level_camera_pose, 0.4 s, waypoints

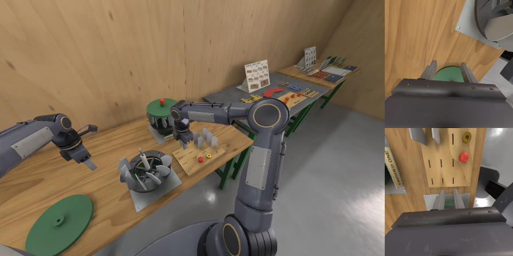R -46 519 446, 1 100 1, 61 1 -79, 20. L -455 495 323, 1 100 0, 78 -1 -63, 60. Base. Camera 671, 0 66 75, 100 0 0
R488630362501600501561501421020 L386624331501600500578499437060 B500500500

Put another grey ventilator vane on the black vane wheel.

R506642383501600500557500418020 L386624331500600500577500437060 B500500499
